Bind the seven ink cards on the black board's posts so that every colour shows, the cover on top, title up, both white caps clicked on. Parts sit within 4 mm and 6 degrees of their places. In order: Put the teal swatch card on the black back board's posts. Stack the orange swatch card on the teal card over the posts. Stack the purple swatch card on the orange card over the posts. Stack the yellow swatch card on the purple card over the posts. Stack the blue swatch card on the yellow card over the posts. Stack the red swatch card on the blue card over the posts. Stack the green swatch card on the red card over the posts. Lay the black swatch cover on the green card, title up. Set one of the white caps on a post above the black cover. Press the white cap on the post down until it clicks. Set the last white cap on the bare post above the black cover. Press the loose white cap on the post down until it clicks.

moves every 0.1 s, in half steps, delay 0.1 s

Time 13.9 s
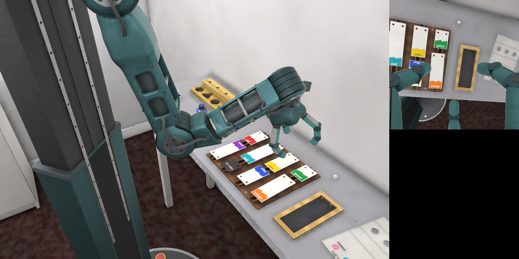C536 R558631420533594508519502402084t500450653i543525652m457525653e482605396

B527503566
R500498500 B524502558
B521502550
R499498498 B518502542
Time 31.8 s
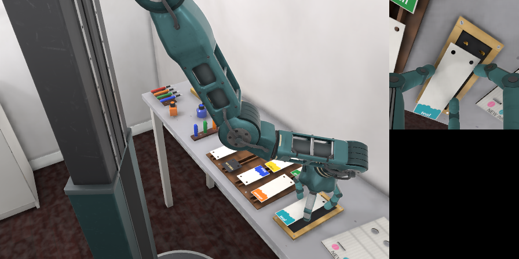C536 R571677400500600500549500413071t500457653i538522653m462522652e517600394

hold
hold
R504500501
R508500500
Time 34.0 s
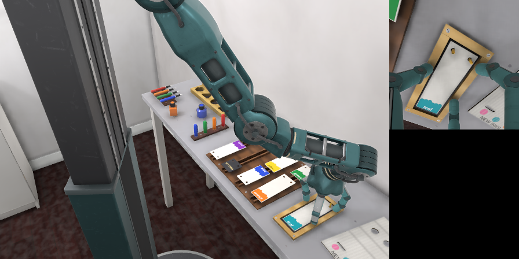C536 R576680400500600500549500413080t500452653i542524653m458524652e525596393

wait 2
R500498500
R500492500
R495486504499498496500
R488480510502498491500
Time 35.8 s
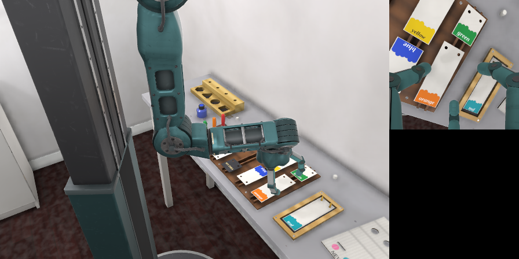C536 R552668422531595510552492415084t500450653i544525652m457525652e478608399

hold
hold
R501504502499500504500
R502506501498500507500
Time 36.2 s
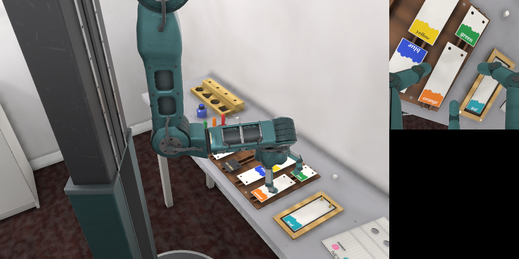C536 R552668422531595510551492415084t500450653i544525652m457525652e477608398

R507512502496500514500
R509520502494500521500
R511526503493500527500
R512528505492500529500
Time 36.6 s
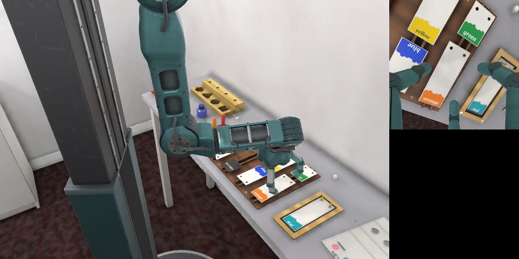C536 R552671423522597507552495415084t500450653i544525652m457525652e483608399

R510526505491500526500
R507526504494500521500
R504524501496500514500
R502520499498500507500
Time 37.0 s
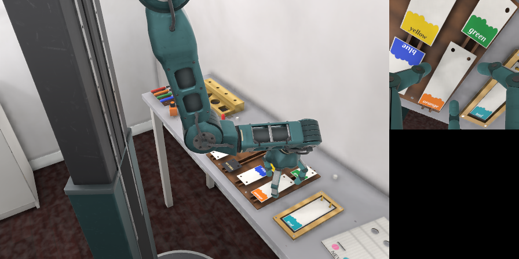C536 R554677423503600501553500415084t500450653i544525652m457525652e497606400

R500516500
R500510500
R500504500500500500500
hold
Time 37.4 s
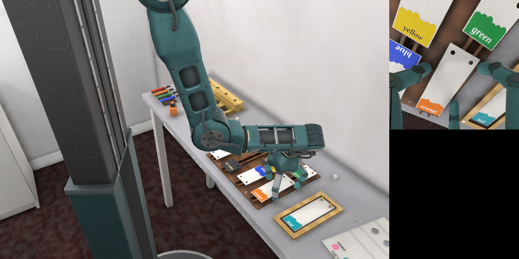C536 R554680423500600500553500415084t500450653i544525652m457525652e500606401

hold
Rt500502500i498499500m502499500
R500498500
Rt500502500
Rt500505500i496498500m504497500
Rt500505500i496498500
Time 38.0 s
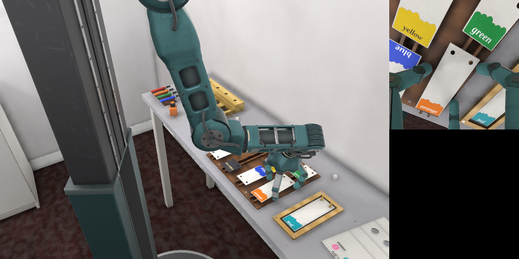C536 R554680423500600500553500415080t500452653i542524652m458524652e500606401

Rt500505500i496498500m504497500
Rt500504500i496498500m504498500
Rt500502500i498499500m502499500
hold
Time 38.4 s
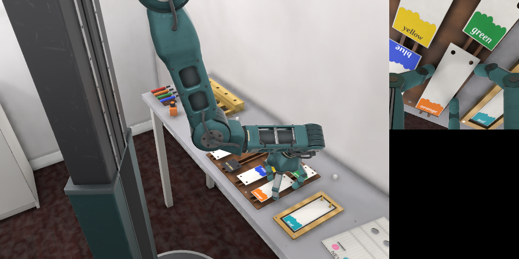C536 R554680423500600500553500415071t500457653i538522652m462522653e500606401

hold
R500496500
R501488498499500498500
R506480492500500494500
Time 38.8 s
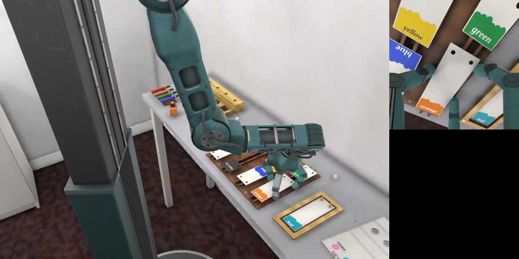C536 R554679423500600500553500415070t500457653i538522652m462522653e500606401

R510474485502500487500
R516470477504500478500
R520468469504502472500
R524472462504502472500
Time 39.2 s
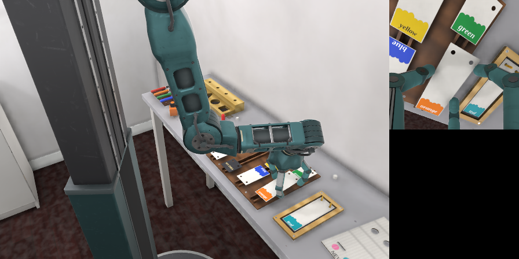C536 R557674420512599502552496415070t500457653i538522652m462522653e495607400

R529478458505502476500
R533490457502502487500
R536502458498502501500
R536516458496502516500
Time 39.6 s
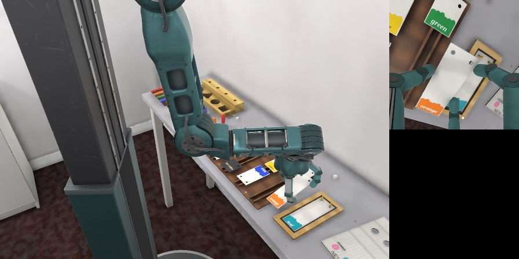C536 R563670411525597505550491414070t500457653i538522652m462522653e491607398

R536524460495502526500
R532524466494502531500
R527522471496502528500
R517516480497502520500
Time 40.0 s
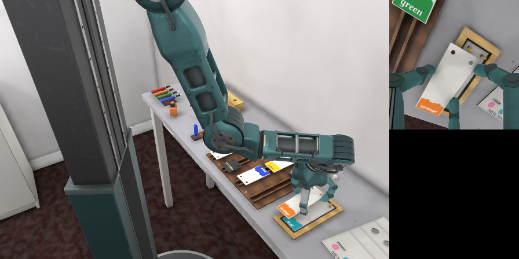C536 R570675403507600501550498413070t500457653i538522652m462522653e508604395

R511508486497502511500
hold
hold
R498500501500500500500
